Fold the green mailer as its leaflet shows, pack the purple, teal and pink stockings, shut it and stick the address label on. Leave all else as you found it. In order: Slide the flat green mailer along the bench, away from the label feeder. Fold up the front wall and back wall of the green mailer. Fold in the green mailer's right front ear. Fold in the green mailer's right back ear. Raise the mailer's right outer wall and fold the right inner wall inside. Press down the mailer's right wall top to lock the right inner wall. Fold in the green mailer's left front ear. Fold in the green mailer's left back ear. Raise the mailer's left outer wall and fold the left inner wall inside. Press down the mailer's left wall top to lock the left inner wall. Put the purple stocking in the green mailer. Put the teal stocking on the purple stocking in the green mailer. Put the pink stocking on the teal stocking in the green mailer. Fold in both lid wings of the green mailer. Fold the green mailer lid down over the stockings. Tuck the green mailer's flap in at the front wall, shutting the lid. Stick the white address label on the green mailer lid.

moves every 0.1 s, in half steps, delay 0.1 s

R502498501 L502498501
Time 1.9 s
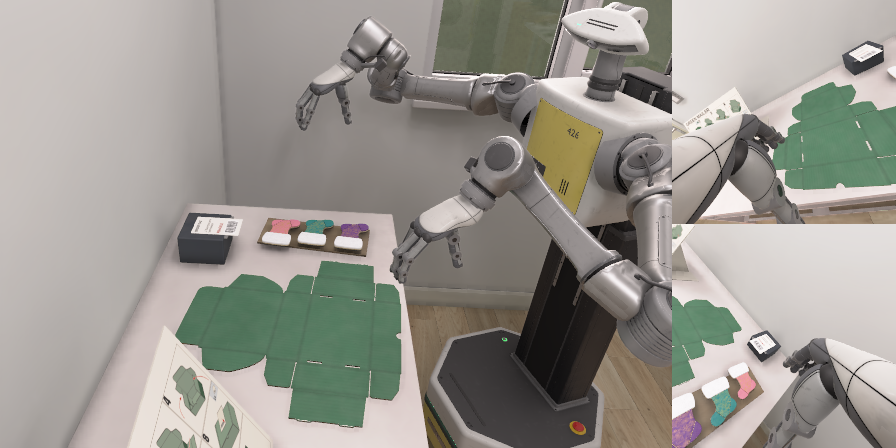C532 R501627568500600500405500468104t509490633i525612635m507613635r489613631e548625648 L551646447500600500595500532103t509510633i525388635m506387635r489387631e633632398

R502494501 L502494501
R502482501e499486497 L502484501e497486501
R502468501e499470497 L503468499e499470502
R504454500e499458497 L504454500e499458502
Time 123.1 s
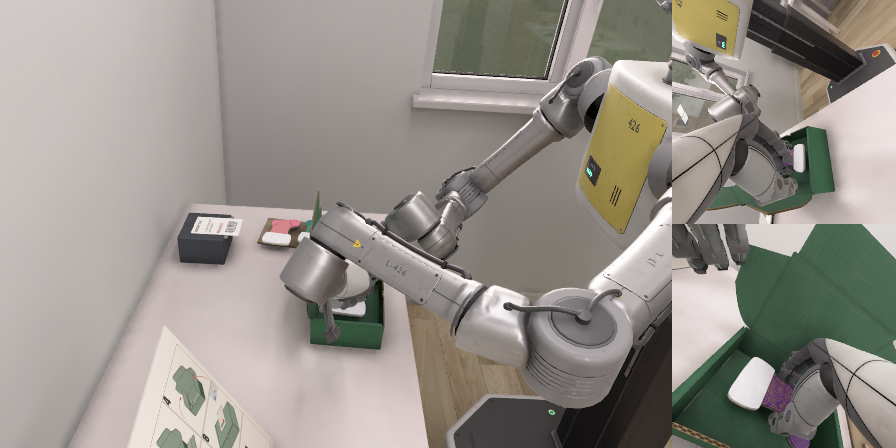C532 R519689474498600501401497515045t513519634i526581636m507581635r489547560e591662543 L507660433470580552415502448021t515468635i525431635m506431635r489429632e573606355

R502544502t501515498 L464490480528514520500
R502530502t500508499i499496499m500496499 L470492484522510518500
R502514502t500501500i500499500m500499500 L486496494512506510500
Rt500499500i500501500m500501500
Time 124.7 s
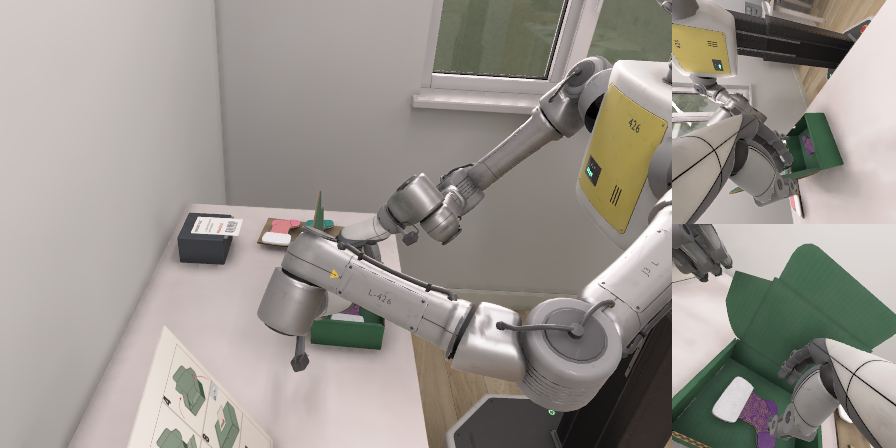C532 R519676477497600500401497514055t513515634i526587636m507586636r489545566e587659543 L500658430467567567411500455022t515468634i525430635m506431635r489429632e573610357

R513496616r500499504
R513496614r500499502e535498590
R515496612e537492592
R509498612e541488588
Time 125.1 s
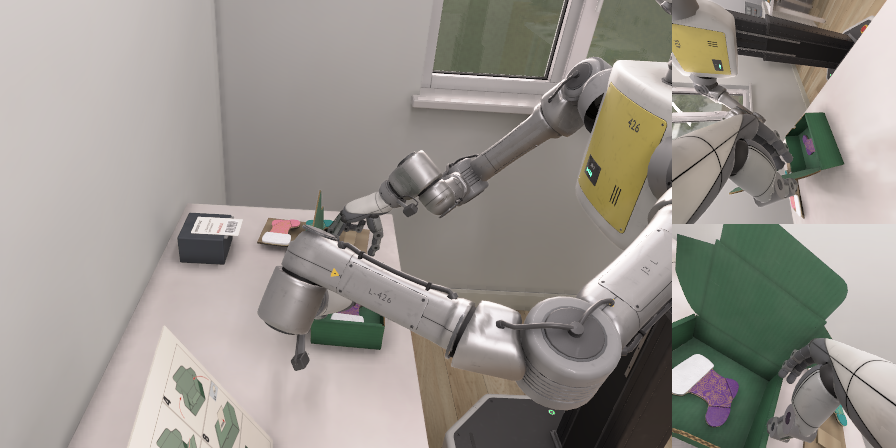C532 R522675504497600500401497514058t513513634i525588636m507588636r489544571e597660566 L500658430467567567411500455022t515468634i525430635m506431635r489429632e573610357

R497500612e539482582
R481506606e531478572
R459514598
R441520589
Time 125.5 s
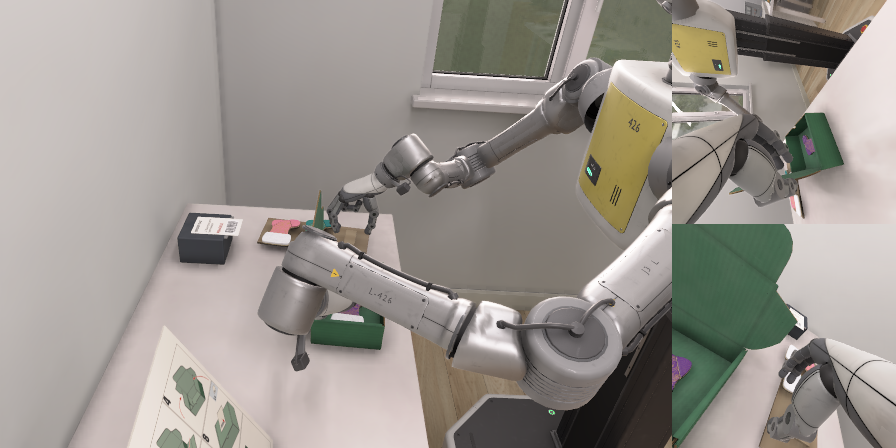C532 R519676524498600500401498514058t513513634i525588636m507588636r489543571e603657579 L500658430467567567411500455022t515468634i525430635m506431635r489429632e573610357

R429524581
R425524577
R425524579
R441518563
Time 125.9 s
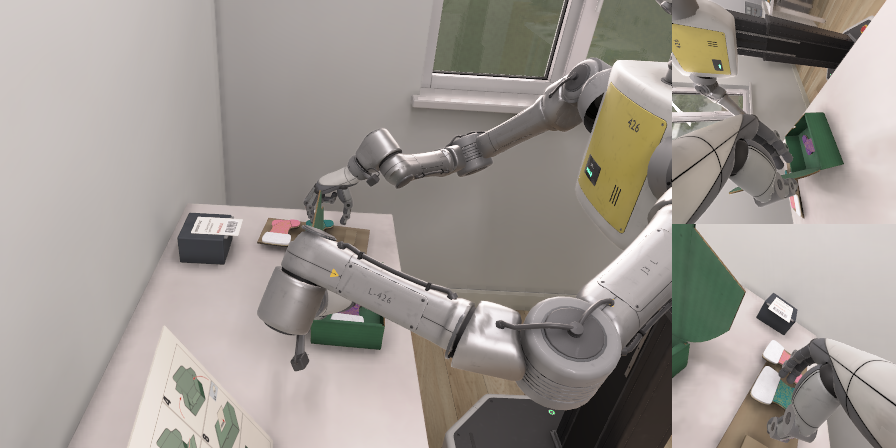C532 R504681542498600500401498514058t513513634i525588636m507588636r489543571e603652586 L500658430467567567411500455022t515468634i525430635m506431635r489429632e573610357

R470508532
R494502508
hold
hold
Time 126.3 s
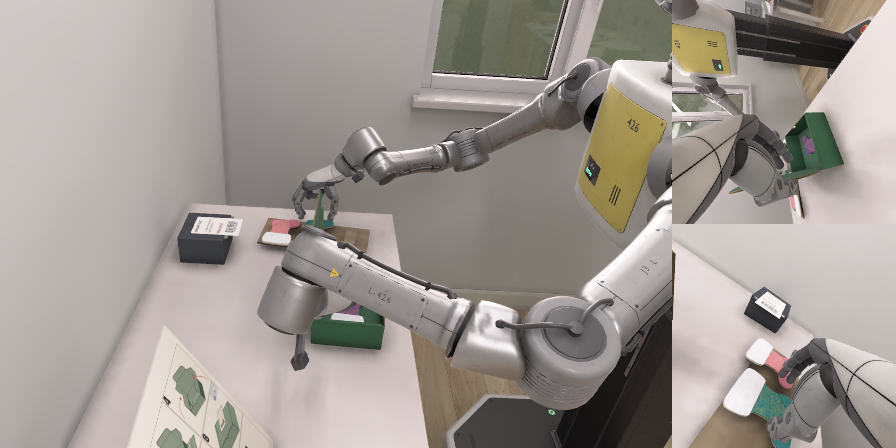C532 R498683549498600500401498514058t513513634i525588636m507588636r489543571e601649588 L500658430467567567411500455022t515468634i525430635m506431635r489429632e573610357

hold
hold
R500500498 L502498500
hold
R502498498
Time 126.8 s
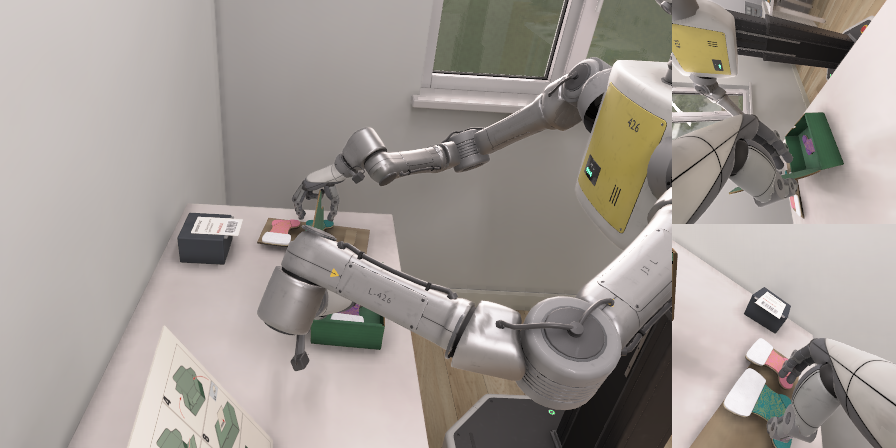C532 R497684548498600500401498515058t513513634i525588636m507588636r489543571e601649587 L500658430467567567411500455022t515468634i525430635m506431635r489429632e573610357

L502498500
hold
R502502500 L502498500
R502524500
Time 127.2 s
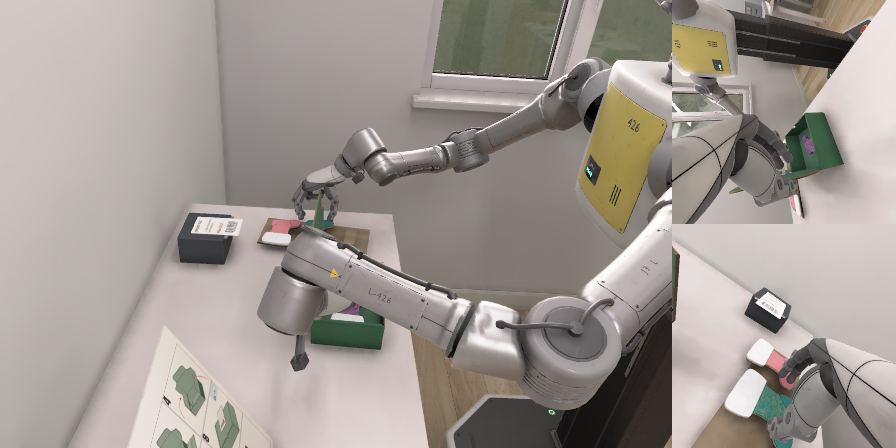C532 R497684548497600500401497515058t513513634i525588636m507588636r489543571e601649587 L500658430467567567411500455022t515468634i525430635m506431635r489429632e573610357

R502548498500502500500e504514488
R502552498e506514488
R502540500
R504522500
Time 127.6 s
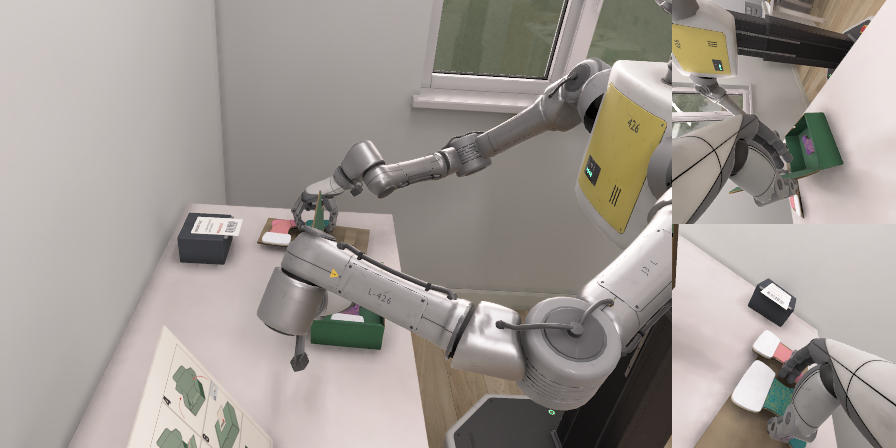C532 R497693548498600501401498515058t513513634i525588636m507588636r489543571e602652586 L500658430467567567411500455022t515468634i525430635m506431635r489429632e573610357

hold
hold
Rt500502500i500499500m500498500
Rt501505500i500495500m500495500
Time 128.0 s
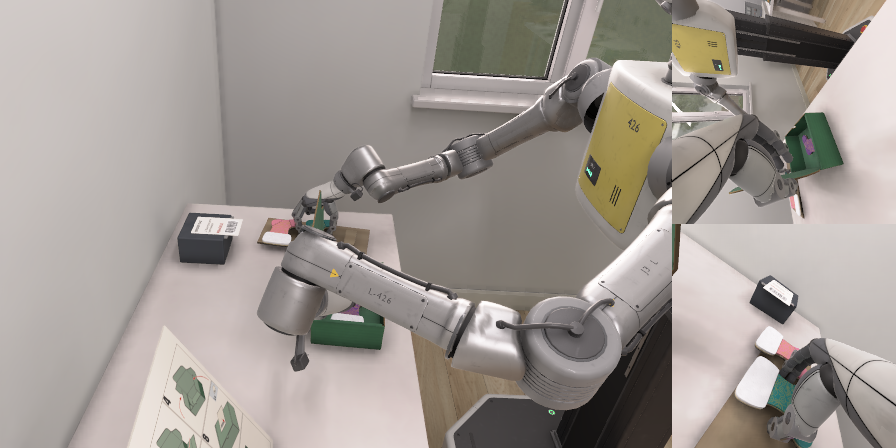C532 R498695548498600500401498515058t513513634i525588636m507588636r489543571e603653585 L500658430467567567411500455022t515468634i525430635m506431635r489429632e573610357

Rt501508500i500492500m500492500
Rt502510500i500490500m500490500
Rt500502500i500495500m500498500
Rt500504499i500499499m499499499
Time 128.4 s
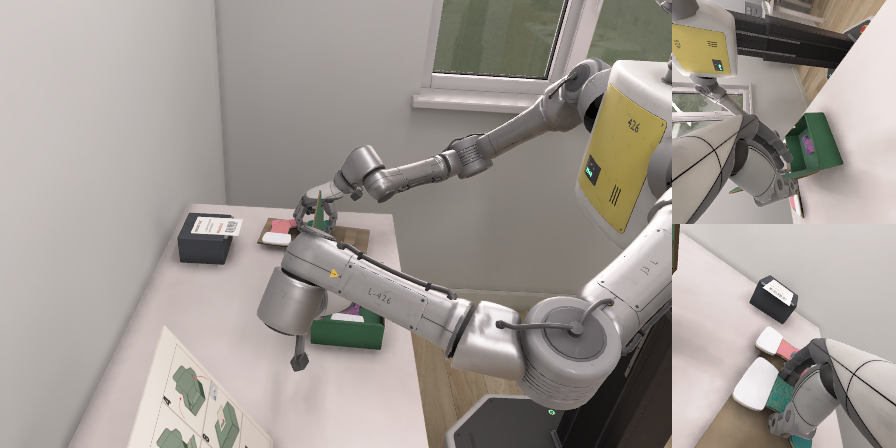C532 R498695548498600500401498515047t513518634i526581636m507581636r489543571e603653585 L500658430467567567411500455022t515468634i525430635m506431635r489429632e573610357

Rt501511498i500497499m499497498r500500497
Rt501516498i499494499m500494498
R502494500t501514498m500493498r500500497
R502472500t501514498i499492499m500492498r500500497
R502448500t501514498r500500497
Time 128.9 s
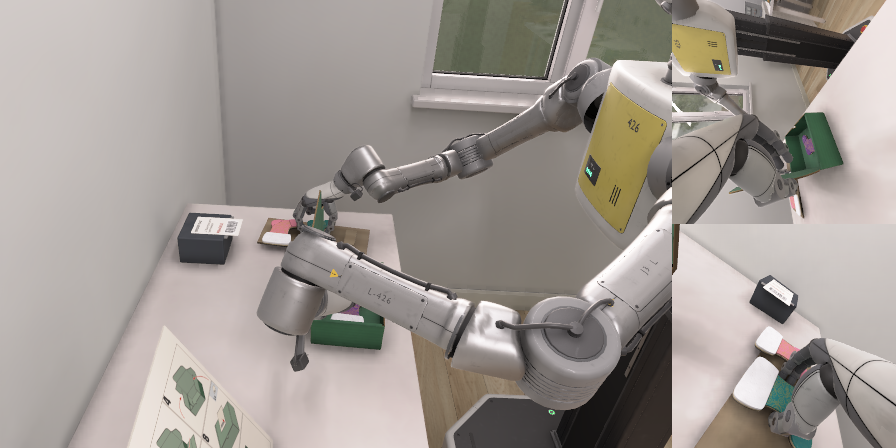C532 R498695548498600500401498515046t514520634i525582636m507581635r489544568e603653585 L500658430467567567411500455022t515468634i525430635m506431635r489429632e573610357

R500454498t501514498r500500497
Rt501514498r500501497
R502496502t501515498r500501497
Rt501515498r500501497
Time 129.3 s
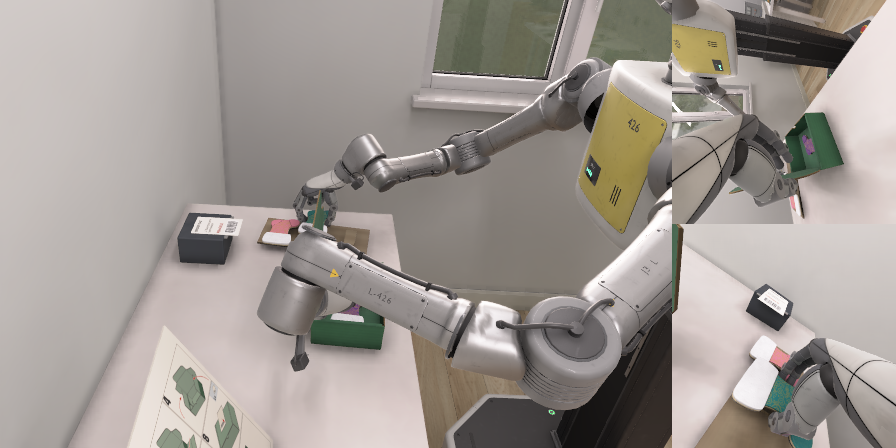C532 R497687547497600500401497515046t513519634i525581636m507581635r489544564e601651586 L500658430467567567411500455022t515468634i525430635m506431635r489429632e573610357

Rt501515498
Rt501515498r500501498
Rt501515498r500502499
R502496502t501515498
Rt500515498
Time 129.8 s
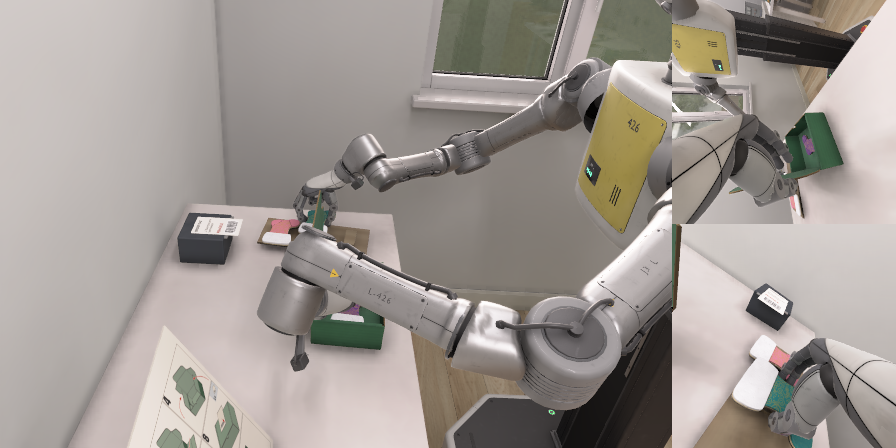C532 R497687548498600500401498515046t513519634i525581636m507581635r489546560e601651586 L500658430467567567411500455022t515468634i525430635m506431635r489429632e573610357

Rt500515497
Rt500515497
Rt500515497
R520490490t500515498
R554476465t500515498
R581464447t500515498
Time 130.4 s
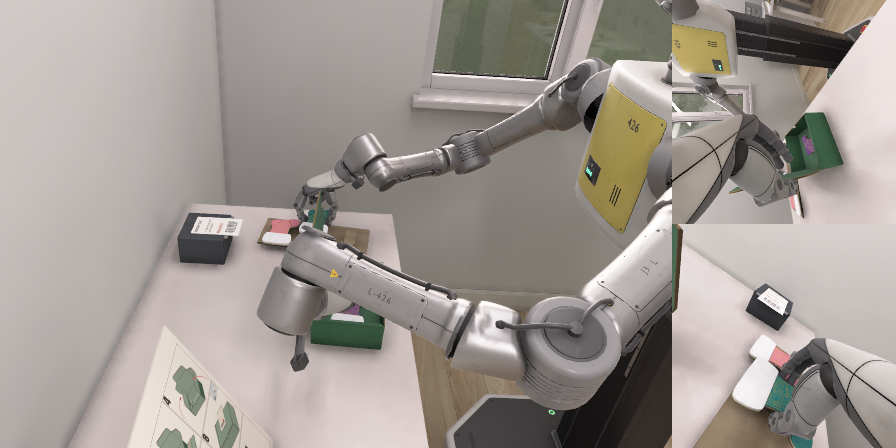C532 R499687547498600500401498515046t513519634i525581636m507581635r489547560e602651587 L500658430467567567411500455022t515468634i525430635m506431635r489429632e573610357

R591460439t500515498e524516498
R589462435t500515497e516516492
R581466431t500515497e506520478
R563470417t500515497e488522458
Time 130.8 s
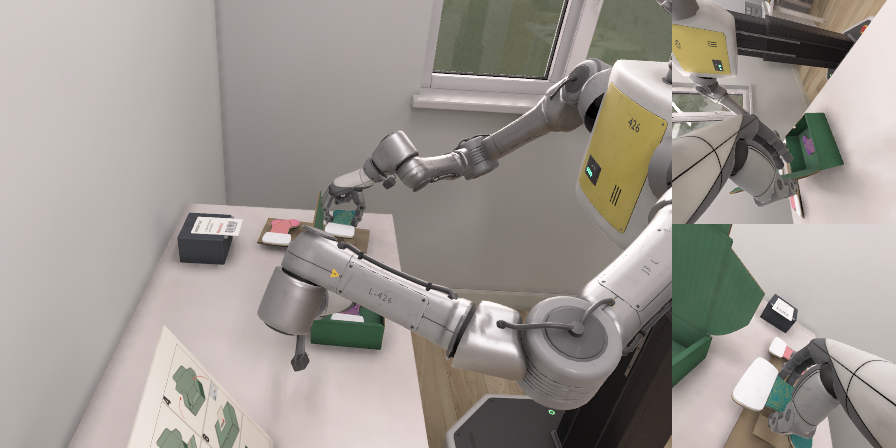C532 R517679535497600501401497516046t513519634i525581636m507581635r489547560e608655587 L500658430467567567411500455022t515468634i525430635m506431635r489429632e573610357

R537480402500500498500t500515498e465520436
R513488390t500515498e449518421
R497496386t500515498m500493499e441514413
R487498386t500515497e443508409
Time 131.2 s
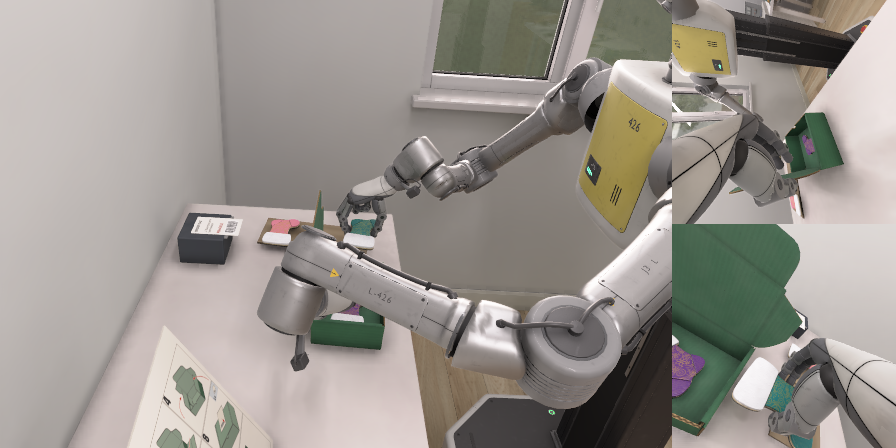C532 R525675515497600501401497516046t513519634i525581636m507581635r489547560e603659575 L500658430467567567411500455022t515468634i525430635m506431635r489429632e573610357

R485498388t500515497e447502407
R487498388t500515497e453498407
R487502390t500514497e459494408
R489516404t500514497e471496422
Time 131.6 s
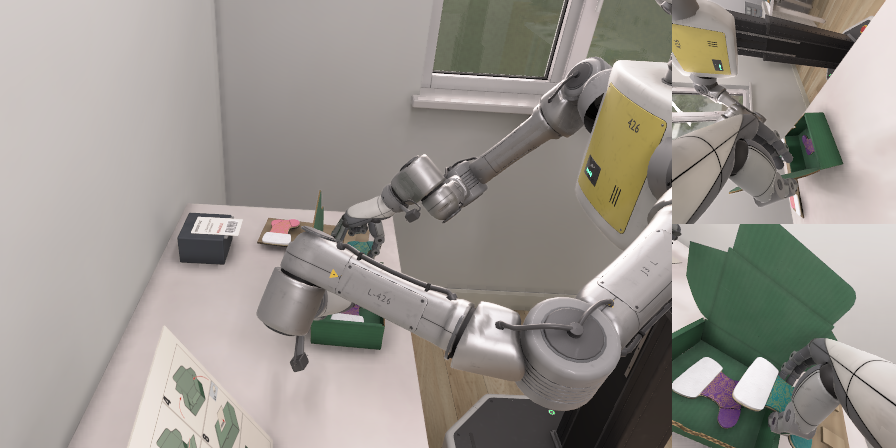C532 R522675491498600501401498516045t513519634i525581636m507581636r489547560e592660555 L500658430467567567411500455022t515468634i525430635m506431635r489429632e573610357

R491538432t500515498e491502448
R496556462t500515498e508510474
R498564488t500515498e516512494
R500562500t500515497e518514504
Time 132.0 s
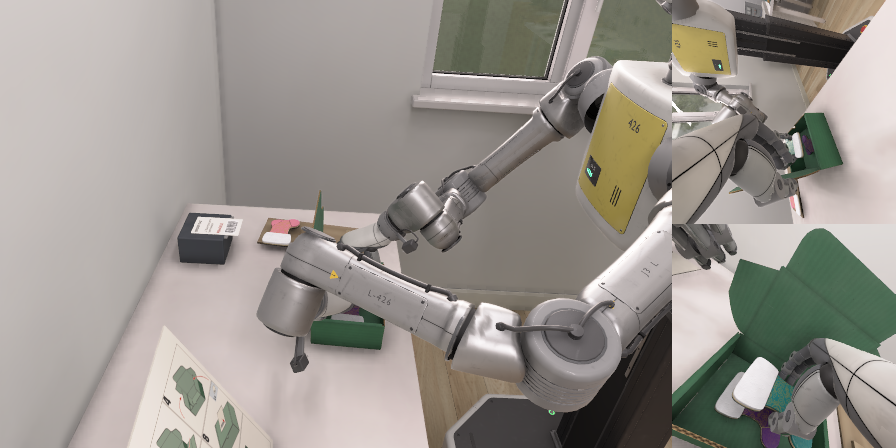C532 R519682475498600501401498516046t513519634i525581636m507581636r489547560e589661543 L500658430467567567411500455022t515468634i525430635m506431635r489429632e573610357

R502552504t500515497e516510506
R502536504t500508499i500496499m500496499
R502516502t500501500i500499500m500499500
Rt500499500i500501500m500501500
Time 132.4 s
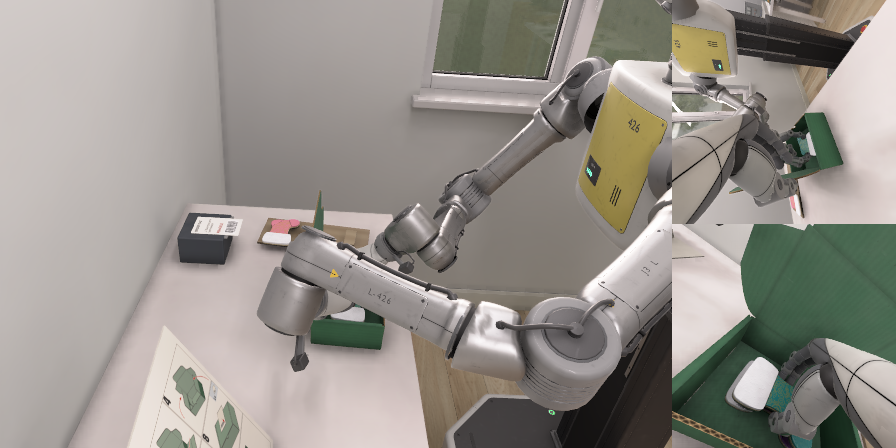C532 R519694474498600501401497516046t513519634i526581635m507581636r489547560e593663543 L500658430467567567411500455022t515468634i525430635m506431635r489429632e573610357

hold
Rt500499500i500501500m500501500
Ri500501500m500501500
Rt500498500i500502500m500502500
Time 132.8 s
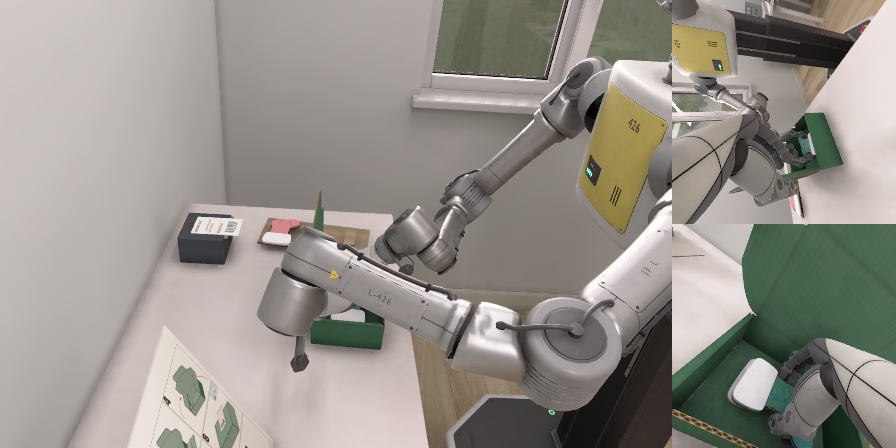C532 R519694474497600501401497516049t513517634i526583636m507583636r489547560e593663543 L500658430467567567411500455022t515468634i525430635m506431635r489429632e573610357

Rt500499500
R502482502r500498504
R502448502t500501500r500499506
R502420502r500499506
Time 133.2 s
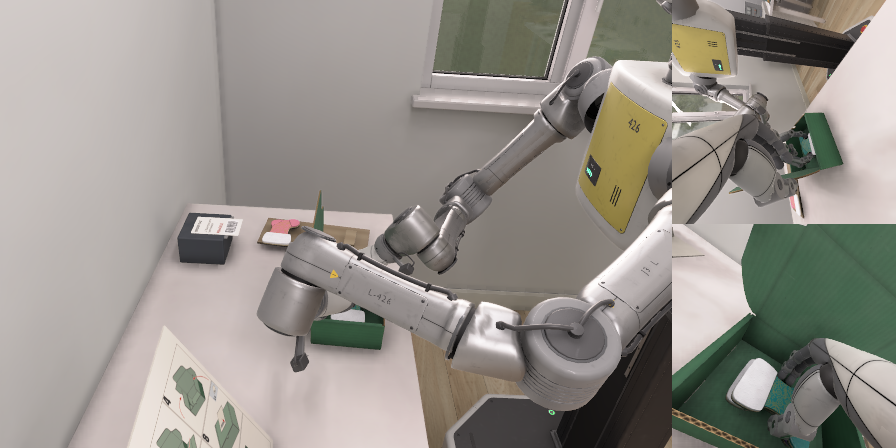C532 R519693474497600500401497516052t513516634i526584636m507585636r489546561e593663543 L500658430467567567411500455022t515468634i525430635m506431635r489429632e573610357

R502410502r500499506e466476490
R504428522t500498500i500503500m499503500
R509460562t499495500i500505500m499505500r500499503
R513488594r500499502
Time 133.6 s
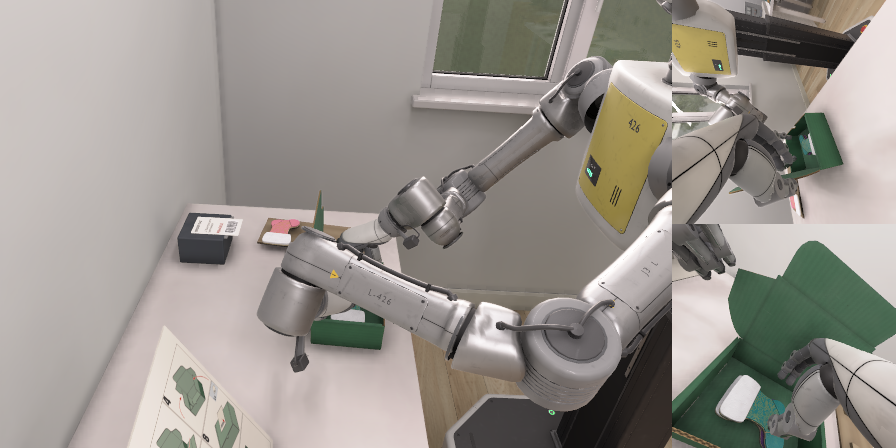C532 R519677476497600500401497516053t513516634i526585636m507585636r490544569e588660543 L500658430467567567411500455022t515468634i525430635m506431635r489429632e573610357

R515496608e531502588
R515496608500498500500t500499500
R513496606
R509498604
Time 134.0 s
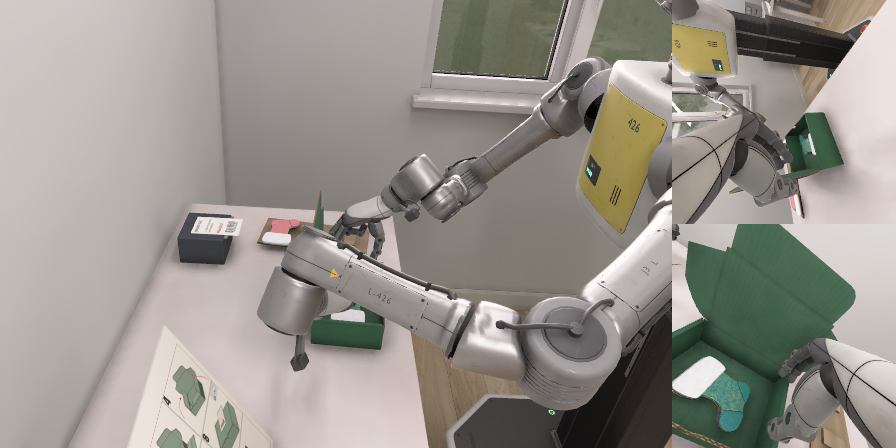C532 R522675500497600500401497515061t512512634i526589636m506589636r490543571e597660565 L500658430467567567411500455022t515468634i525430635m506431635r489429632e573610357

R503498604e535484580
R485500598
R455506587
R431512571
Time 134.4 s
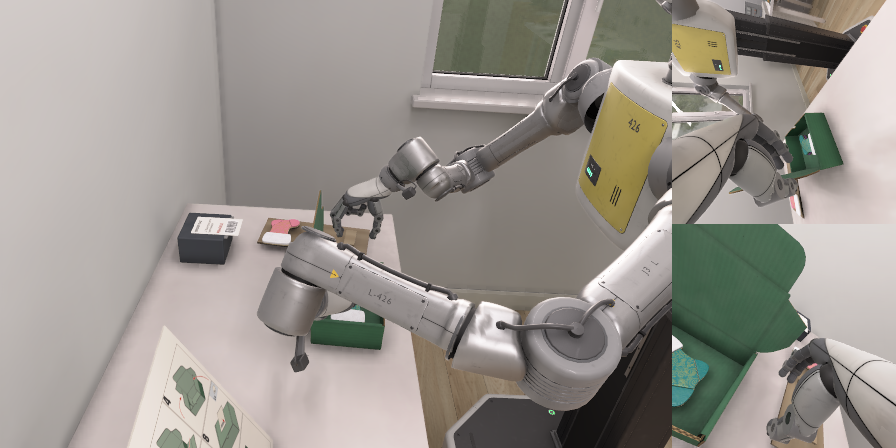C532 R522675519497600500401497514061t512512634i526589636m506589636r490543571e603658577 L500658430467567567411500455022t515468634i525430635m506431635r489429632e573610357

R417514555
R409514545
R406514543e456468499
R408512543500500502500
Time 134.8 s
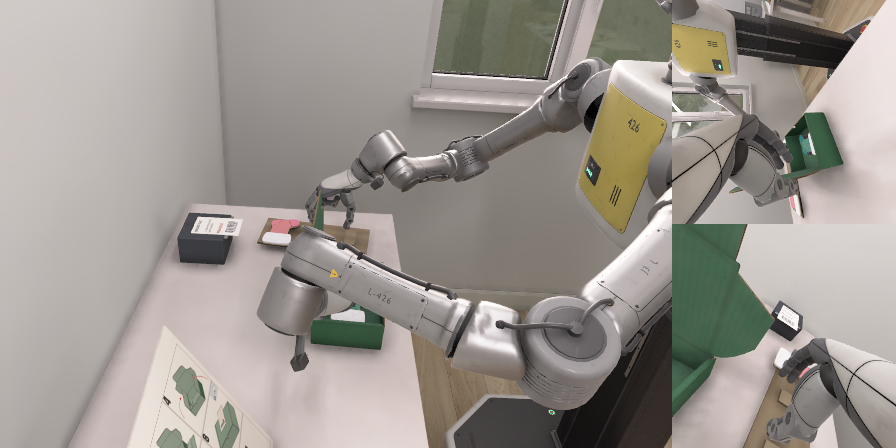C532 R502679533498600500401498515061t512512634i526589636m506590636r490543571e596651581 L500658430467567567411500455022t515468634i525430635m506431635r489429632e573610357

R409512545
R408514543
R406514543
R424510535
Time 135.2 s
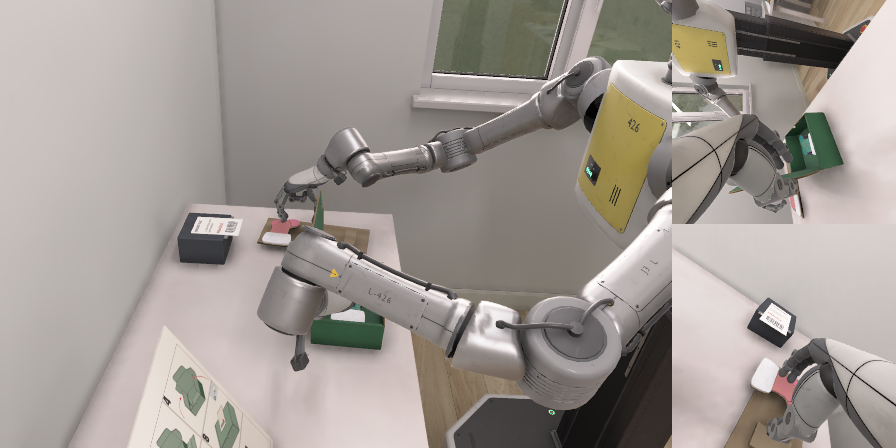C532 R485682541499600500401499514061t512512634i526589636m506590636r490543571e588646579 L500658430467567566411500455022t515468634i525430635m506431635r489429632e573610357

R462502516
R492498502
hold
hold
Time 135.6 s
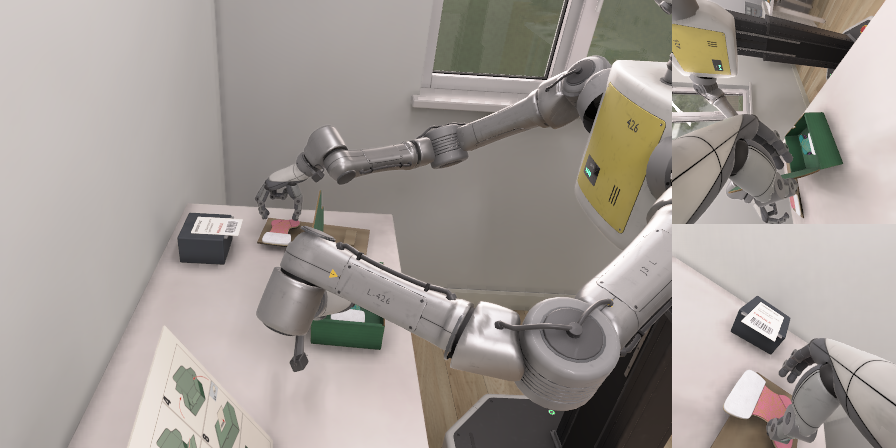C532 R474683546498600500401498515061t512512634i526589636m506590636r490543571e583642576 L500658430467567567411500455022t515468634i525430635m506431635r489429632e573610357

hold
hold
R500500498
hold
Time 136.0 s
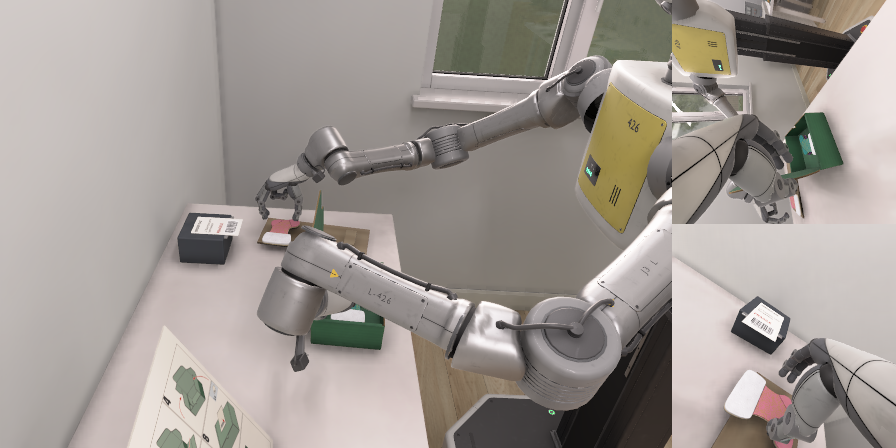C532 R474683546498600500401498514061t512512634i526589636m506590636r490543571e583642576 L500658430467567567411500455022t515468634i525430635m506431635r489429632e573610357

hold
hold
R504526500500498500500
R504554500500496500500
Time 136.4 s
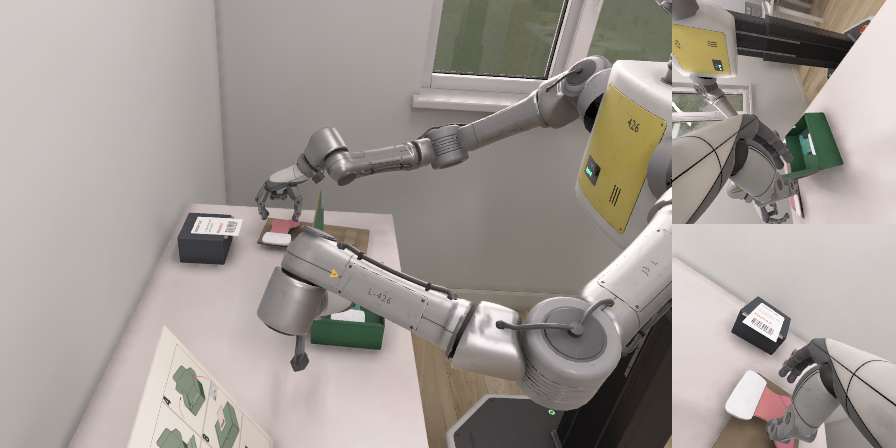C532 R474684546497600500401497514061t512512634i526589636m506590636r490543571e583642576 L500658430467567567411500455022t515468634i525430635m506431635r489429632e573610357

R504556502
R502538500
R502520498
hold
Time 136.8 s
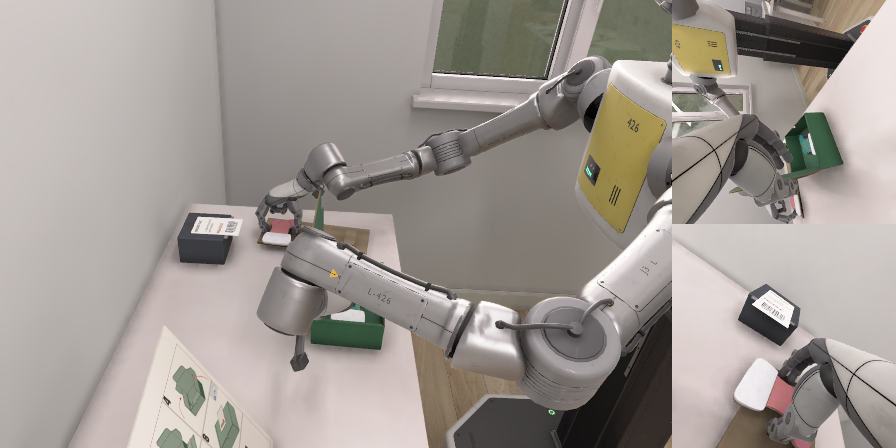C532 R474695545498600500401498513061t512512634i526589636m506590636r490543571e584646573 L500658430467567567411500455022t515468634i525430635m506431635r489429632e573610357

hold
Rt500502500i500498500m500498500
Rt501505500i500495500m500494500
Rt501508500i500492500m500491499
Rt502510500i500490500m500490499
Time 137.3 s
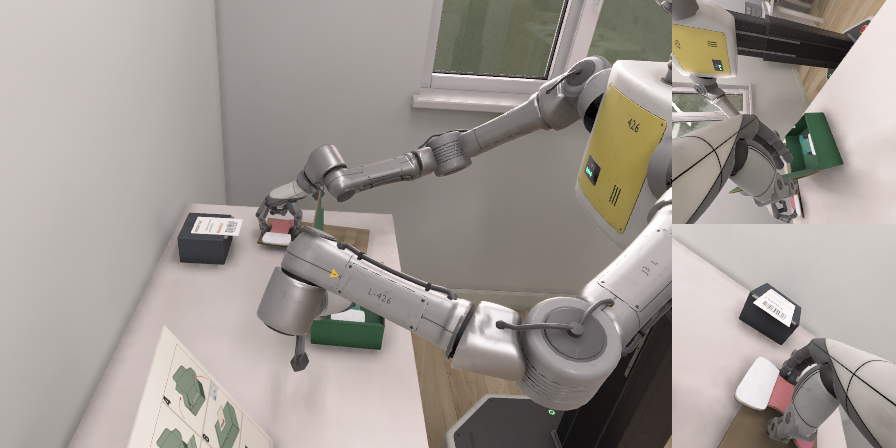C532 R474695545498600500401498513057t513514634i526587636m506587636r490543571e585646573 L500658430467567567411500455022t515468634i525430635m506431635r489429632e573610357

Rt502511500i500489500m500489500
Rt500501500i500499500m500499500
R504498502t500507499i499498499m500498499r500500498
Rt501514497i499496498m500496497r500500497
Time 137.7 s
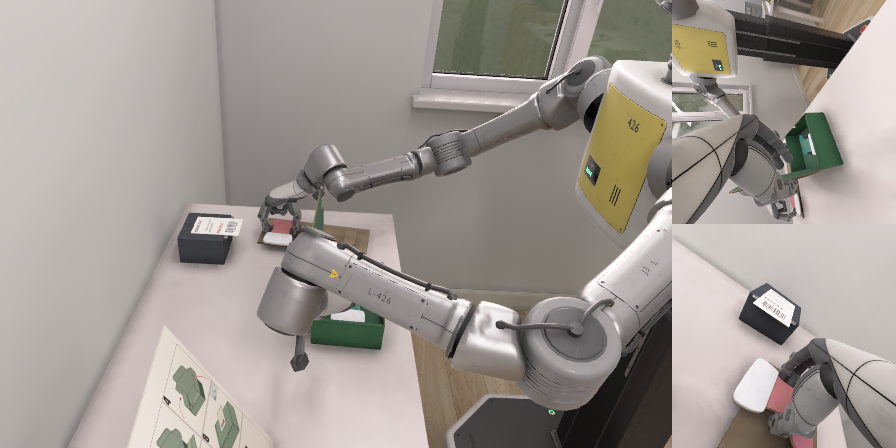C532 R474695545498600500401498513047t513517635i526580636m507580636r490543571e585646573 L500658430467567567411500455022t515468634i525430635m506431635r489429632e573610357

R502494500t501515497i499494499m500494498r500500497
R502468500t501516497i499492499m500492498r500500497
R502446500t501515498r500500497
R502456502t501515498r500500497e488480510
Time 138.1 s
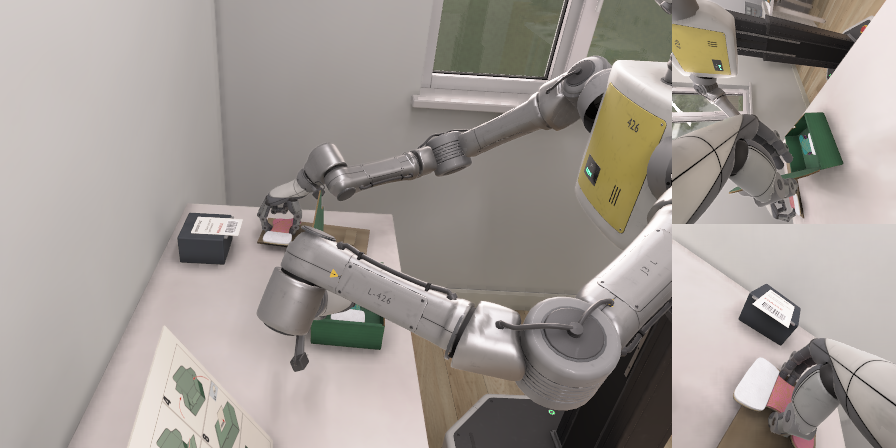C532 R474693545497600500401497513046t513519634i525581635m507581635r490543568e585646574 L500658430467567567411500455022t515468634i525430635m506431635r489429632e573610357

R502482500t501515498r500500497
Rt501515498r500501497
Rt501515498r500501497
Rt501515498
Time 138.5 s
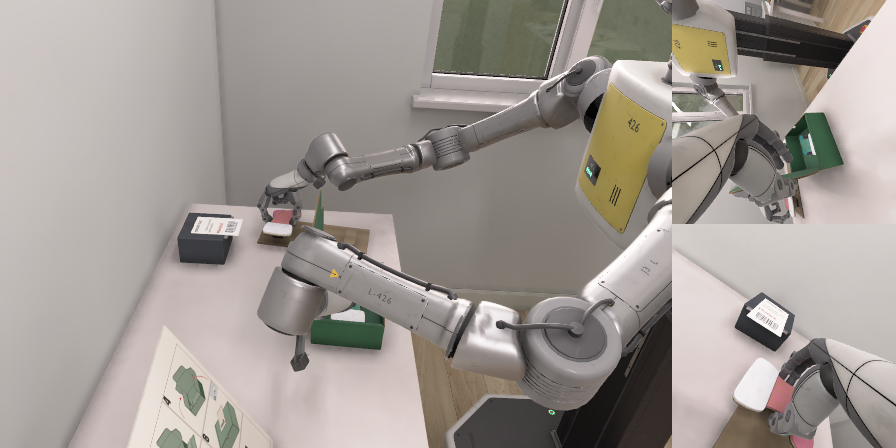C532 R474687546498600500401498513046t513519634i525581635m507581635r490544563e584643576 L500658430467567567411500455022t515468634i525430635m506431635r489429632e573610357

Rt501515497r500501498
R504496502t501515497i500492499
R504494502t501515497r499501499
Rt501515498r499502499
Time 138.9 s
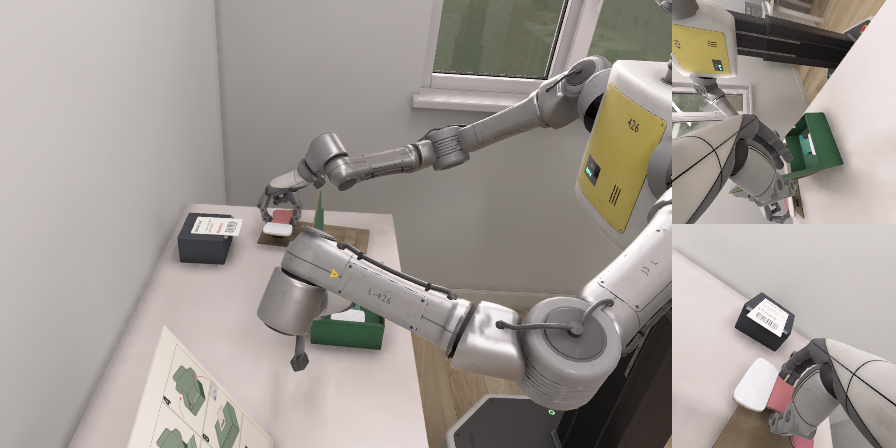C532 R475687546498600500401498513046t513519634i526581636m507581635r489545561e584643576 L500658430467567567411500455022t515468634i525430635m506431635r489429632e573610357

Rt501515498
Rt501515498
Rt501516498
R524492494t501516498
R562484479t501516497
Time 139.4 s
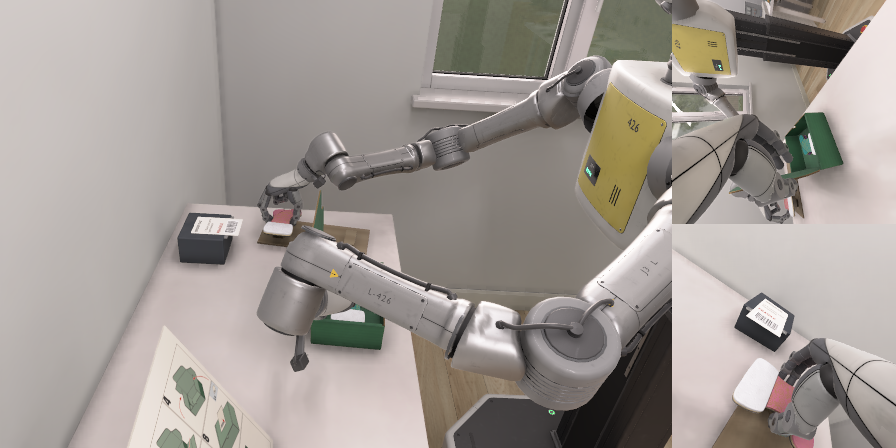C532 R475687546498600500401498513045t513519634i526580636m507580635r489547560e584643576 L500658430467567567411500455022t515468634i525430635m506431635r489429632e573610357

R592478471t501516497
R602474467t501516497
R602474467t501515497
R600476467t501515497e542518520
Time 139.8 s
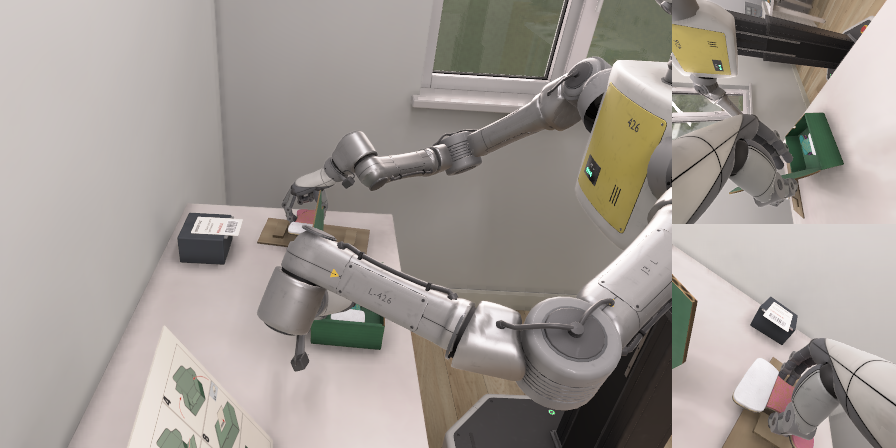C532 R496681538496600500401496513045t513519634i526580636m507581635r489547560e597650582 L500658430467567567411500455022t515468634i525430635m506431635r489429632e573610357

R600478467t501515498e540516518
R600476467t501516498e538518512
R596476459t501516498e530520502
R589478447t501516497
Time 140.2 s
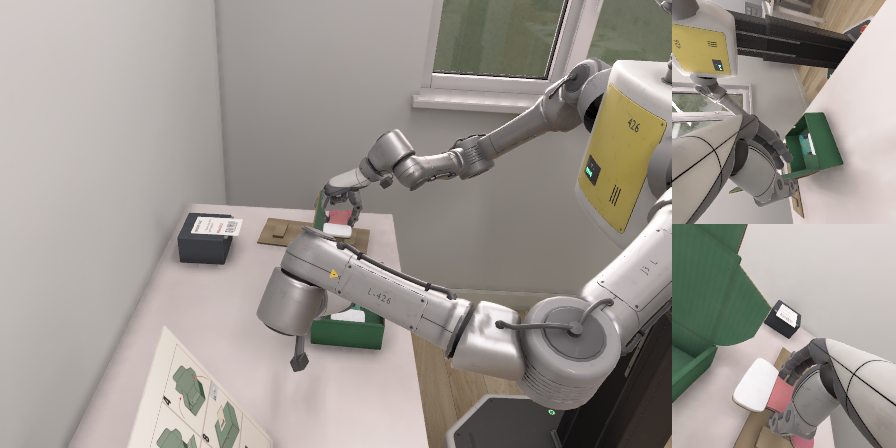C532 R516677531496600500401496513045t513519634i526580636m507581635r489547560e606654585 L500658430467567567411500455022t515468634i525430635m506431635r489429632e573610357

R567484429t501516497
R533490412t501515497
R507494398t501515498
R493498394t501515498
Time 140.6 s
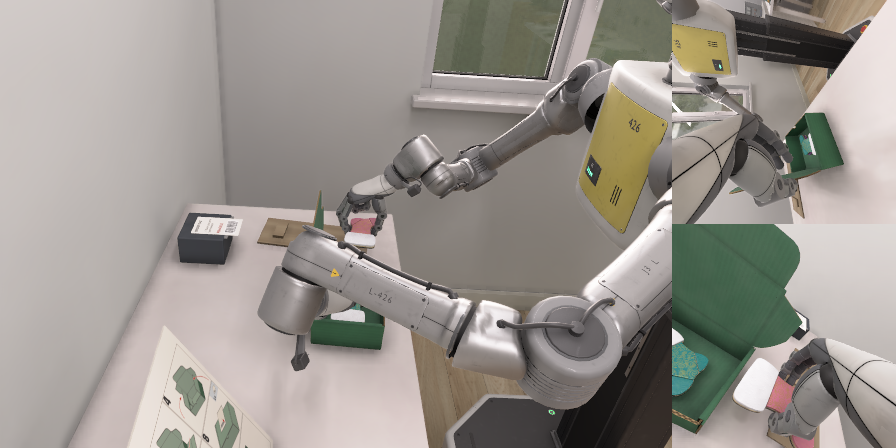C532 R525674516497600500401497513045t513519634i526580636m507581635r489547560e605658578 L500658430467567567411500455022t515468634i525430635m506431635r489429632e573610357

R489498394t501516498e447504419
R489498396500498500500t502516497e449498419
R489498398t502516497e455496417
R487500398e461496414
